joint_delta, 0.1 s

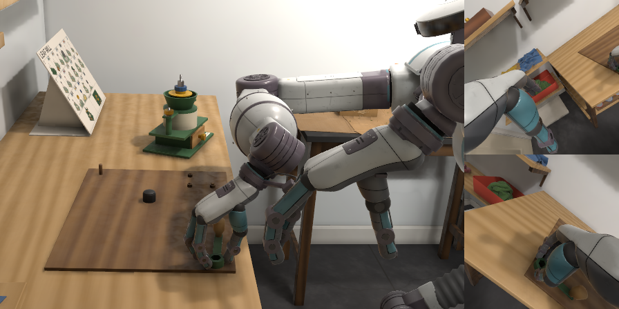R joints 117 12 -87 107 46 -90 83, 677 207 28, 0 0 -100, 98 18 0, 24, tips 22 36 153, 34 79 154, 9 80 154. L joints 37 75 43 112 81 -100 12, 546 602 289, 0 0 -100, -100 0 0, 119, tips 21 13 152, 30 -130 154, 6 -130 154. Torso joints 286. Base. Camera 714 1248 665, -5 -93 -37, -100 4 5

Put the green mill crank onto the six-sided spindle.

R502500502500502498499485t504531489i497485495m499484494 B500500500
